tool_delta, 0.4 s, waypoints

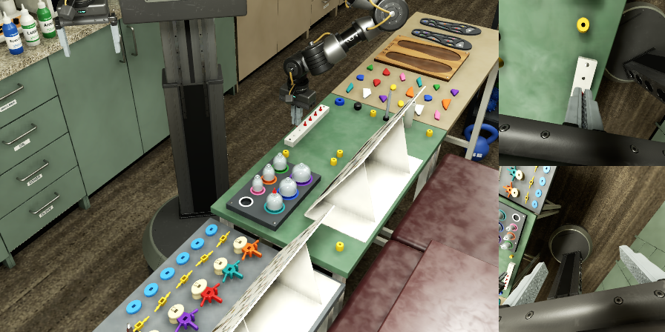R -399 633 1221, 0 100 0, -99 0 -12, 110. L 130 1049 1493, -1 100 -1, -82 0 58, 4. Base. Camera 1125, -2 64 77, 100 2 0

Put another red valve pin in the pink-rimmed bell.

R502501501500500500500 L650473466500499500496 B500500500
